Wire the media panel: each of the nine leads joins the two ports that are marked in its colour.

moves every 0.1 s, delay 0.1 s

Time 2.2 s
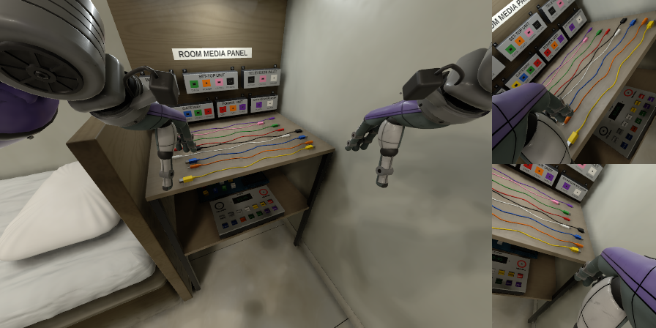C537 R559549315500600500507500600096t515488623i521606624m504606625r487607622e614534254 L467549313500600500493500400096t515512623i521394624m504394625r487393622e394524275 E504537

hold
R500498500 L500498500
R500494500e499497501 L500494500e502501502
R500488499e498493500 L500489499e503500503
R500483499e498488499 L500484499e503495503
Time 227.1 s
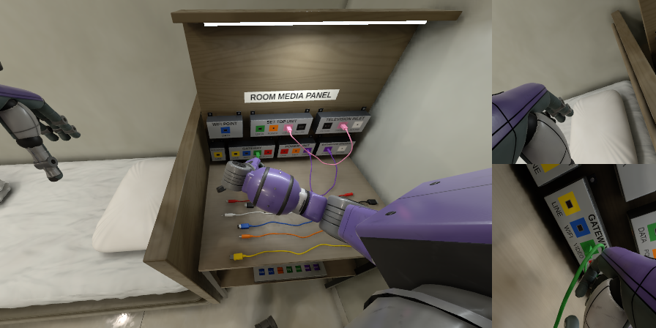C546 R518629352551585514492489599015t517526606i517568607m506543574r490540566e564593291 L419548302500600500545500411096t515512623i521394624m504394625r487393622e385538233 E473546

R548504485501495497500
R548507486498503490500
R544510489496508486500
R544513490495510485500
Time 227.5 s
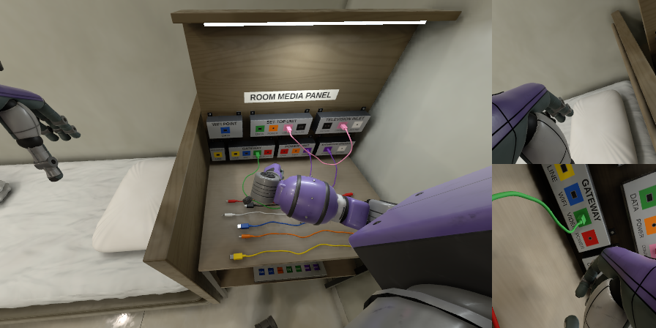C546 R535631347557581514490490599015t517526606i517568607m506543574r490540566e579589287 L419548302500600500545500411096t515512623i521394624m504394625r487393622e385538233 E473546

R539515491496508489500
R534516493498505494500
R525517495
R515516498
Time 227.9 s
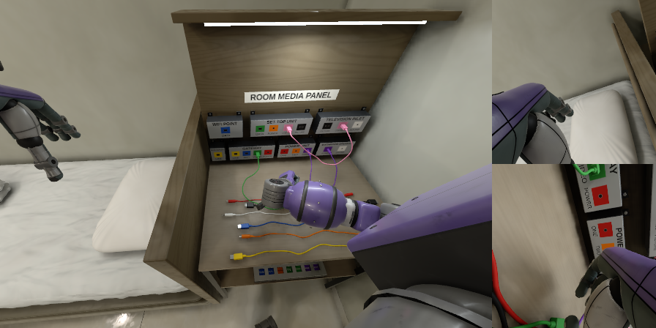C546 R550637343568573505498495600015t517526606i517568607m506543574r490540566e584587284 L419548302500600500545500411096t515512623i521394624m504394625r487393622e385538233 E473546

R507512499
hold
hold
hold
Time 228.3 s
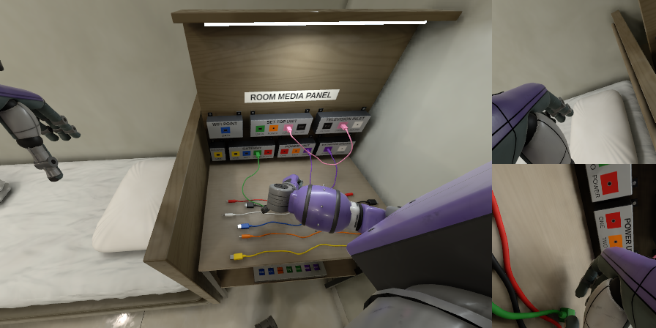C546 R553641343568573505498495600015t517526606i517568607m506543574r490540566e586587282 L419548302500600500545500411096t515512623i521394624m504394625r487393622e385538233 E473546

hold
R499490500
R498478499500499501500e507491506
R497467500496497504500e514482509
R499462499492493508500
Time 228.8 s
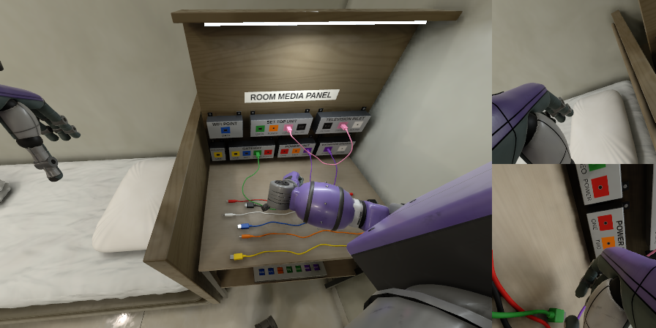C546 R553635343567574506497495600015t517526606i517568607m506543574r490540566e587585283 L419548302500600500545500411096t515512623i521394624m504394625r487393622e385538233 E473546

R506465499490490511500
R515477495490489511500
R522493493493486510500
R524509490497484507500
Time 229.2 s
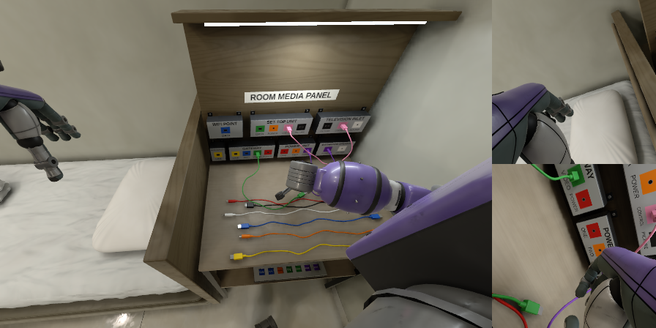C546 R556623342555583504482507598015t517526606i517568607m506543574r490540566e599572284 L419548302500600500545500411096t515512623i521394624m504394625r487393622e385538233 E473546

R514522490503483502500
R501529491508484498500
R489531493510486494500
R483528495511487492500
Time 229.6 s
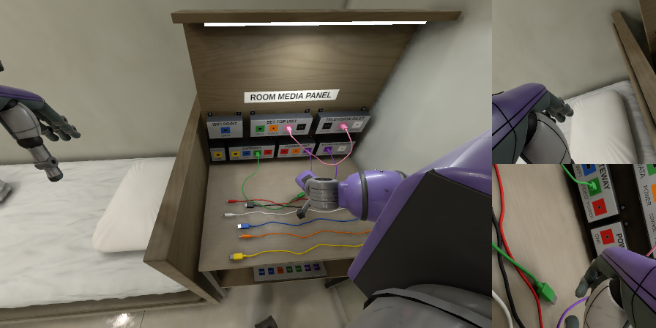C546 R559634338552582524458500591015t517526606i517568607m506543574r490540566e608562279 L419548302500600500545500411096t515512623i521394624m504394625r487393622e385538233 E473546

R482522497510490493500
R485516498507493495500
R491508499504496497500
hold
